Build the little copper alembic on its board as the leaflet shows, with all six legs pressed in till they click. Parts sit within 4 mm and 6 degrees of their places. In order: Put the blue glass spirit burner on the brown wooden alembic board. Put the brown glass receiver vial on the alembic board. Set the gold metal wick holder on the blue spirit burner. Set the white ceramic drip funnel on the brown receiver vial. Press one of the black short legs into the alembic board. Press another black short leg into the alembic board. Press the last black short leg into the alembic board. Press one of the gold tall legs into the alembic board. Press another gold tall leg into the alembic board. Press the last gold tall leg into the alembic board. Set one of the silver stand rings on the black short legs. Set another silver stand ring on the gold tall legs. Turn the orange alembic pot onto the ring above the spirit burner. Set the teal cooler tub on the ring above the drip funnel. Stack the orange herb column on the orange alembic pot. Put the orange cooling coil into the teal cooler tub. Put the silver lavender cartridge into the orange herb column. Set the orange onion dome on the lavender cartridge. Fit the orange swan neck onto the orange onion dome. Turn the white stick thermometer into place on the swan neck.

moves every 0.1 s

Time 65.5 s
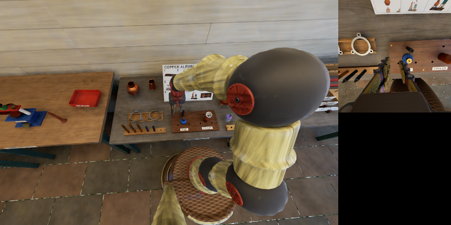C562 R511678344501600501600499506027e538535274

R451495469
R451495470
R451495470
R452497471
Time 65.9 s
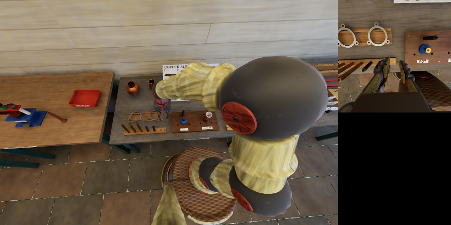C562 R491676333501600501600499506027e533534270

R456501473499500502500
R463507477
R476512485
R488513492
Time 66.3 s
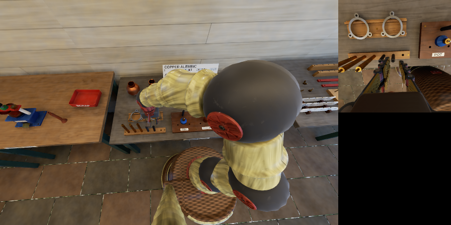C562 R477678324501600501600499506027e528535270

hold
R500501499
hold
hold
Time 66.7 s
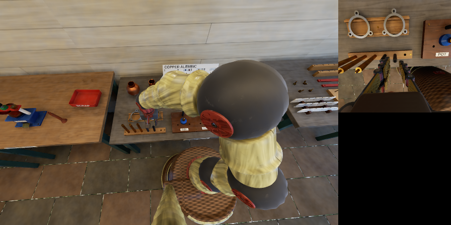C562 R475681323500600500600500506027e526536271

R501507499
R502517500
R503526500
R502529500
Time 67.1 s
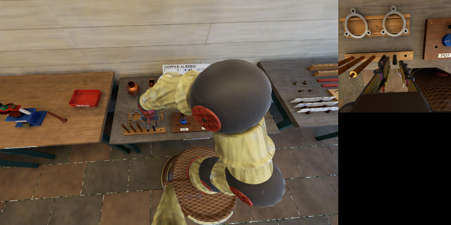C562 R475686324500600500600500506027e523538275

R501528499
R501526498
R501519499
R501513499
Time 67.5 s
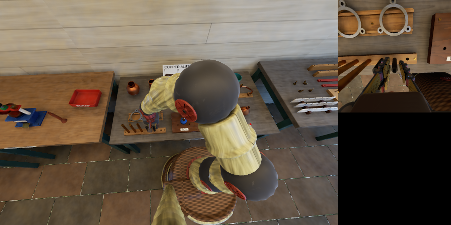C562 R476699323500600500600500506027e518543280

R501505500
R501501499
hold
R500498499500500500474
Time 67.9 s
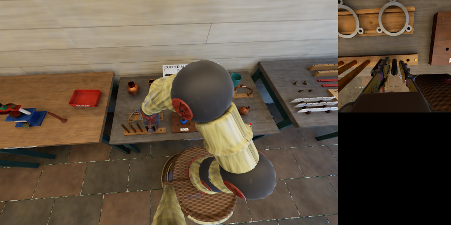C562 R476701323500600500600500506027e517544281

hold
hold
hold
hold
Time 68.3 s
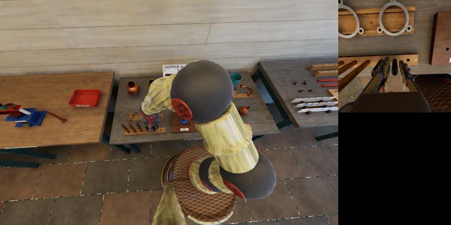C562 R475700323500600500600500506025e517544281

hold
hold
hold
hold
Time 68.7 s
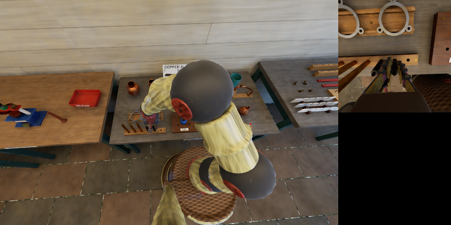C562 R475700323500600500600500506015e517544281

hold
R501497499
R501490499
R503482500
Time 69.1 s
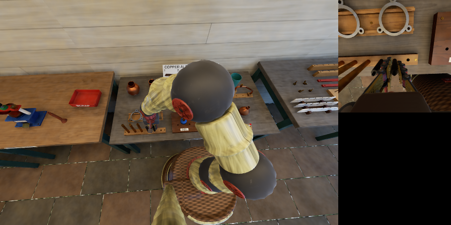C562 R476700323500600500600500506014e517544280

R509474501
R519472502
R535475505
R548480509
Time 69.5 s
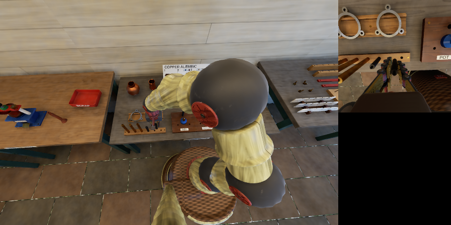C562 R483690325499600500600501506014e526538275

R556485510
R559488511
R559489510
R559490510
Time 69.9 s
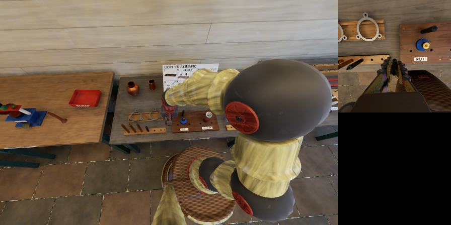C562 R502685328498600500600502506014e537535269

R559491510
R560495511
R559501511
R555510510
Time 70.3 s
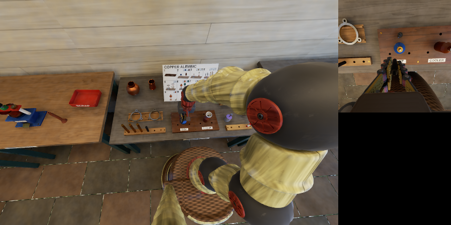C562 R528683333498600500600502506014e544534267

R543520507
R529526505
R515525502
R506519501
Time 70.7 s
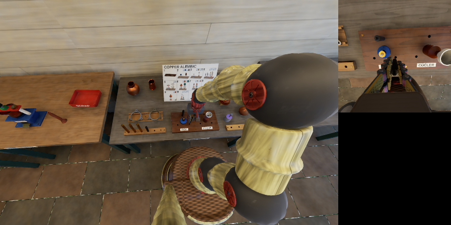C562 R541692335499600499600501506014e546537276

R502510499501500499500
hold
hold
R501499499
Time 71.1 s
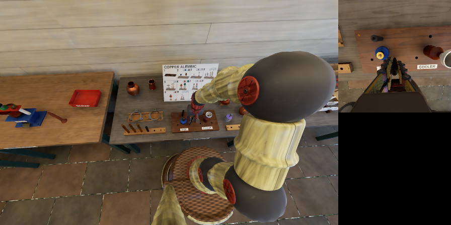C562 R541695335500600500600500506014e546538278

R501501500
R501502500
R501503499
R501503499
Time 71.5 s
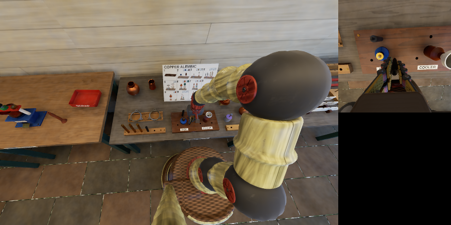C562 R541696335500600500600500506014e545539279

R501503499
R501502500
R501502499
R501502499
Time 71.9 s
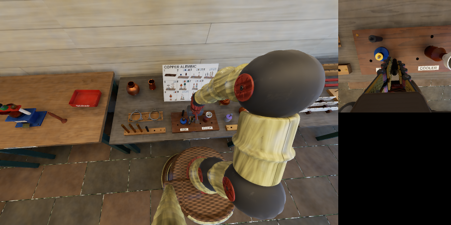C562 R541698335500600500600500506014e545539281

R501502499
R501503500
R501503500
R501503499
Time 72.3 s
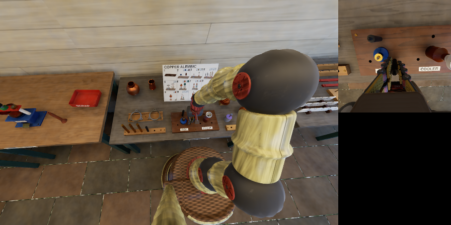C562 R541700335500600500600500506014e545540282

R501501499
R501500499
hold
hold
R501502499
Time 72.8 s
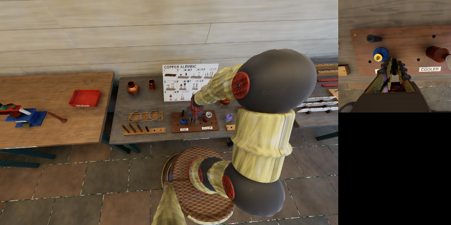C562 R541700335500600500600500506014e545540283

R501505499
R501508499
R501511499
R501512499
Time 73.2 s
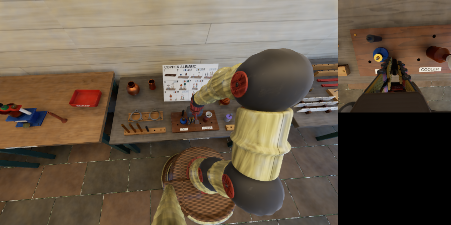C562 R541701336500600500600500506014e545541285

R501514499
hold
R501511500
R501505500
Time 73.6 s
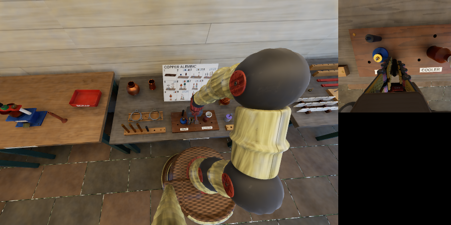C562 R541702336500600500600500506014e545541286

R501500499
R501498499
hold
hold
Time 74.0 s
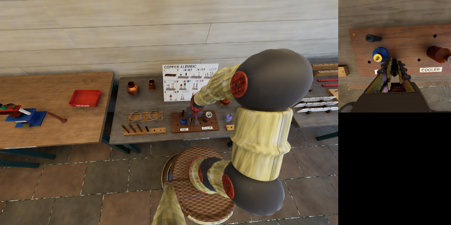C562 R541702335500600500600500506014e545541284

hold
R501498500500500500512
hold
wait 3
R501499499
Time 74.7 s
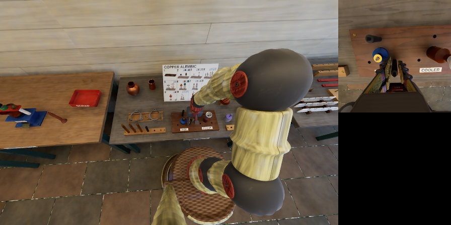C562 R541701335500600500600500506020e545541284

hold
hold
R501494499
R501484499
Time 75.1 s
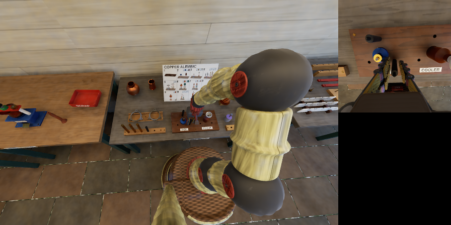C562 R541701335500600500600500506026e545541283

R501470499
R501457499
R495454498
R484460497
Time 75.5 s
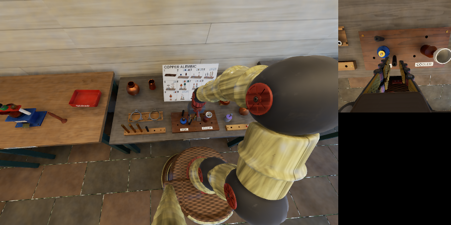C562 R541686335500600501600500506026e546535270

R468472494500500500503
R453484491500500500503
R444492489499500501503
R441495488499500501503
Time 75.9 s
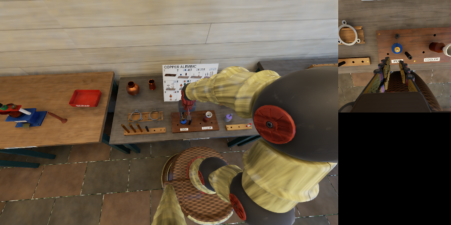C562 R524679333501600501600499506026e543533264

R440495489499500501503
R440496488
R440496488
R440496488500499502500
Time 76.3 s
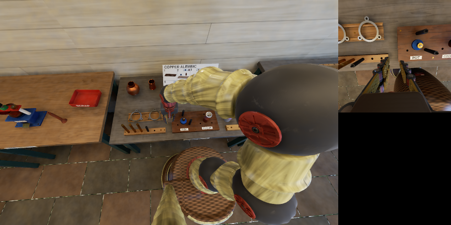C562 R500677329502600500600498506029e537533266

R440496489
R440496489
R443498489
R446502489
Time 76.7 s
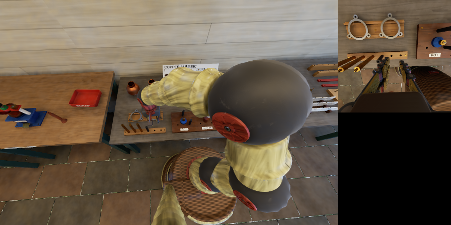C562 R476676325501600501600499506029e528535269

R457508491
R472513494
R487513496
hold
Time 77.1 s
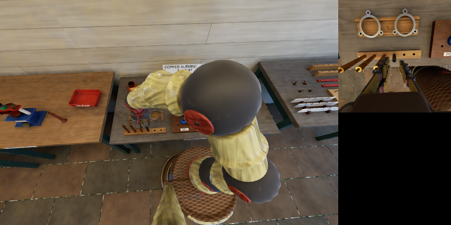C562 R464681323501600500600499506029e520538273

hold
hold
R500499499
R500504500
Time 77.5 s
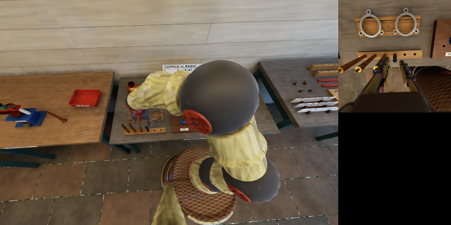C562 R463681323500600500600500506029e520538273

R502512500
R503521500
R502527500
R500529500
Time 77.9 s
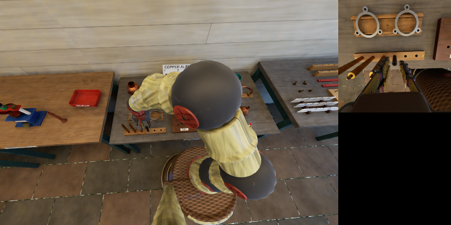C562 R464688323500600500600500506029e516541277

R501528499
R500522499
R501516499
R501509499
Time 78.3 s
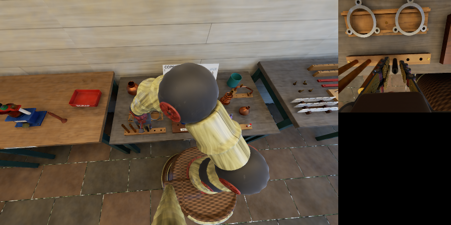C562 R464699323500600500600500506029e511546281

hold
hold
hold
R501498499500500501471
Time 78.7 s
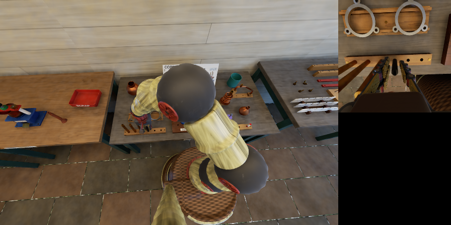C562 R464701323500600500600500506029e510546282

hold
hold
hold
hold
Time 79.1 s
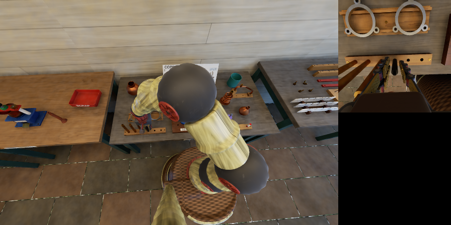C562 R464700323499600500600501506026e510546282

hold
hold
hold
hold
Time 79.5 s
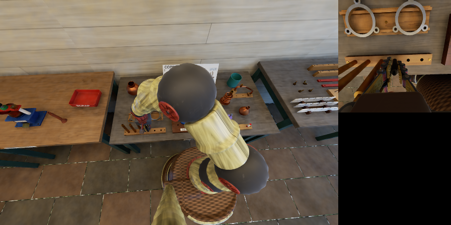C562 R464701323499600500600501506015e510546282

hold
R501494500
R501487500
R504479500
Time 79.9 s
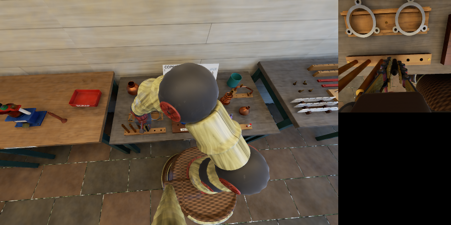C562 R464699323499600500600501506014e512545281

R511475501
R523477504
R539485507
R551492510500500499500
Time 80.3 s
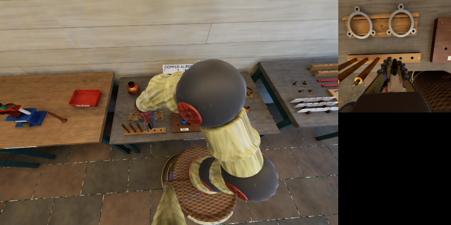C562 R472691325499600500600501506014e520540277

R556496512
R557498512
R557499511
R557499511
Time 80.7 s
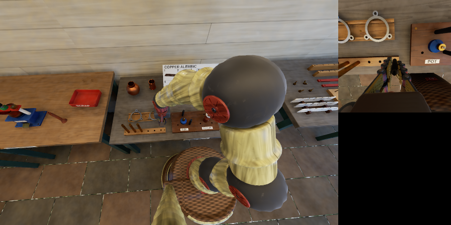C562 R491690329498600500600502506014e530538276

R557499511
R552501510
R544504509
R531508506
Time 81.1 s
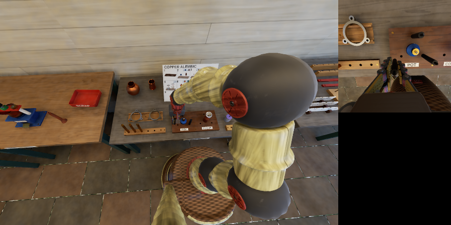C562 R514691333498600500600502506014e537537276

R517512503
R506511501
hold
R501499500
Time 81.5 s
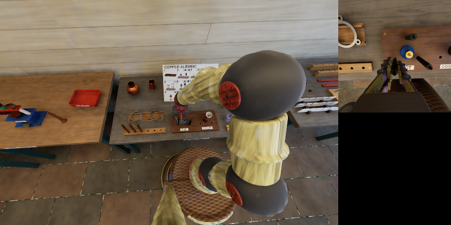C562 R519695334500600500600500506014e538539279

hold
hold
R501500499
R501502499
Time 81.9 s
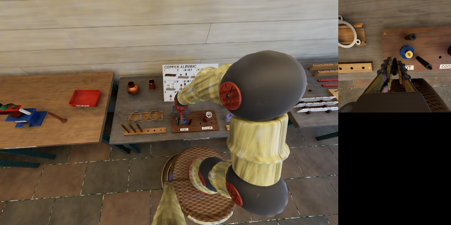C562 R519695334500600500600500506014e538539279

R502504499
R502503499
R502503499
R501502499
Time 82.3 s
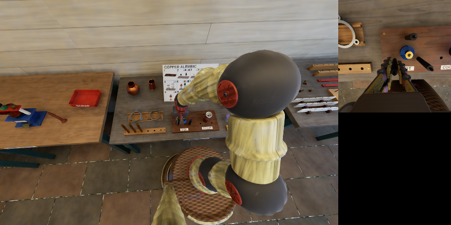C562 R519697334500600500600500506014e537539281

R501503499
R500503499
R501503499
R501503499
